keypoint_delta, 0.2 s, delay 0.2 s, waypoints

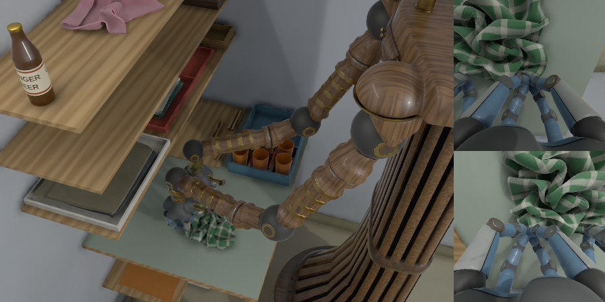R -139 1538 1161, 0 100 0, -92 0 -39, 10, tips 0 -21 175, 7 -4 176, 0 8 177, -7 -3 175. L -192 1538 1028, 0 100 0, 42 0 -91, 0, tips 0 10 179, 11 -2 179, 0 -10 179, -10 0 177. Base. Camera 1594, -1 74 68, 100 2 0

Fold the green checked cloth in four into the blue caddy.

R502500499487500498506500505t500514492i475503481m500471478r525503481 L500500500t500477485i466501475m500531477r529500478 B500500500
